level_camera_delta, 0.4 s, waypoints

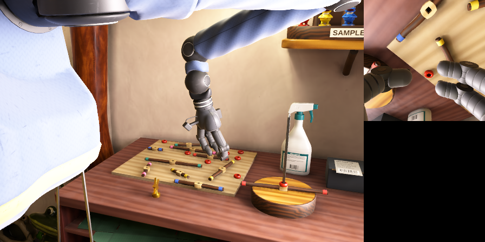R 116 408 1049, 26 96 11, -37 -1 93, 31, tips 0 -28 159, 15 25 160, -15 26 160. Base. Camera 524, 0 27 96, 100 0 0

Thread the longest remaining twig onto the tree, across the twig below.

R406516605499548508501t500500500i500500500m500500500 B500500500
